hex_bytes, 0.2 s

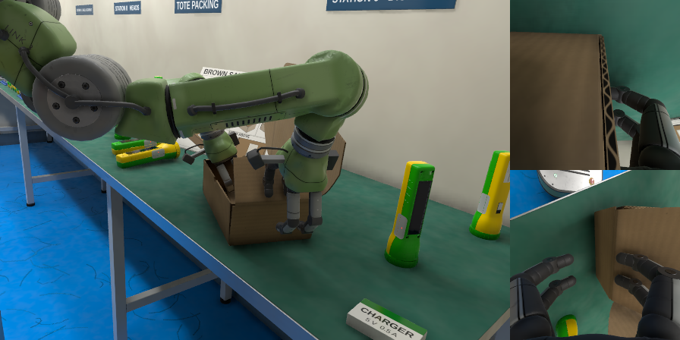R 70 269 614, -14 89 43, -27 -45 85, 58, tips 18 -37 137, 18 37 137, -18 37 137, -18 -37 137. L -21 343 907, 41 91 12, -30 1 95, 6, tips 19 11 127, 18 -11 125, -18 -12 127, -18 11 126. Base. Camera 355, 2 31 95, 100 -7 0

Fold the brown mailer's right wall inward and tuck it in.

8018ED8CE7CD7E17EE9C48008437E68007AF7F08007A37F280085C7F2800800800800800800FFF8008008008008007F4800800800800800800800800800
